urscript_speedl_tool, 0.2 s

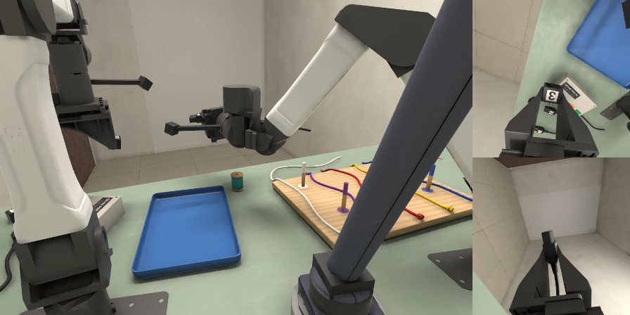R -95 141 669, -29 -3 96, -6 -100 -5, 19. L -274 154 528, -5 100 7, 46 9 -89, 29. Camera 307, -2 36 93, 100 5 0

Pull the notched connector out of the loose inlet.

speedl(in_tool([0.368, 0.035, -0.265, -0.11, 1.23, 0.01]), a=5) # right
rq_move(224) # right
speedl(in_tool([0.214, 0.027, -0.047, -0.02, 0.77, 0.30]), a=5) # left
rq_move(189) # left
